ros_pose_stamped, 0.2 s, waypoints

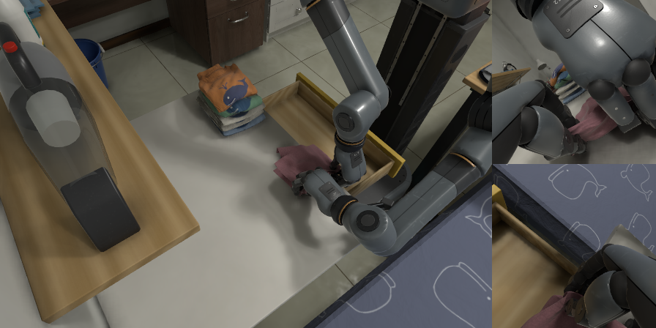R 398 152 763, 1 -50 -87, -2 87 -50, 1, tips 15 41 122, 25 59 124, 6 59 124, -13 55 121. L 498 151 765, 0 -51 -86, -1 86 -51, 0, tips 16 -36 125, 24 -51 125, 6 -52 126, -13 -48 121. Base. Camera 879 423 1496, -34 -47 -82, -81 58 0
right_pose: {position: {x: 0.3981, y: 0.1524, z: 0.7633}, orientation: {x: -0.008, y: 0.966, z: -0.258, w: 0.001}}
right_gripper: {position: 0.0013}
right_thumb: {thumb_x: 0.0154, thumb_y: 0.0412, thumb_z: 0.1218}
right_index: {index_x: 0.0246, index_y: 0.0591, index_z: 0.1244}
right_middle: {middle_x: 0.0056, middle_y: 0.0591, middle_z: 0.1238}
right_ring: {ring_x: -0.0133, ring_y: 0.0549, ring_z: 0.1210}
left_pose: {position: {x: 0.4976, y: 0.1506, z: 0.7649}, orientation: {x: 0.003, y: -0.965, z: 0.263, w: 0.001}}
left_gripper: {position: 0.0000}
left_thumb: {thumb_x: 0.0163, thumb_y: -0.0361, thumb_z: 0.1254}
left_index: {index_x: 0.0238, index_y: -0.0510, index_z: 0.1250}
left_middle: {middle_x: 0.0056, middle_y: -0.0522, middle_z: 0.1263}
left_ring: {ring_x: -0.0126, ring_y: -0.0480, ring_z: 0.1212}
base: {forward: 0.0000, left: 0.0000, turn_left: 0.000}

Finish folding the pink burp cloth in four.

right_pose: {position: {x: 0.3986, y: 0.1525, z: 0.7633}, orientation: {x: -0.008, y: 0.966, z: -0.258, w: 0.001}}
right_gripper: {position: 0.0000}
right_thumb: {thumb_x: 0.0194, thumb_y: 0.0617, thumb_z: 0.1126}
right_index: {index_x: 0.0236, index_y: 0.0454, index_z: 0.1193}
right_middle: {middle_x: 0.0056, middle_y: 0.0526, middle_z: 0.1210}
right_ring: {ring_x: -0.0134, ring_y: 0.0543, ring_z: 0.1208}
left_pose: {position: {x: 0.4983, y: 0.1519, z: 0.7633}, orientation: {x: 0.003, y: -0.965, z: 0.261, w: 0.002}}
left_thumb: {thumb_x: 0.0196, thumb_y: -0.0639, thumb_z: 0.1153}
left_index: {index_x: 0.0228, index_y: -0.0403, index_z: 0.1201}
left_middle: {middle_x: 0.0056, middle_y: -0.0430, middle_z: 0.1218}
left_ring: {ring_x: -0.0132, ring_y: -0.0482, ring_z: 0.1212}
base: {forward: 0.0001, left: 0.0000, turn_left: 0.000}
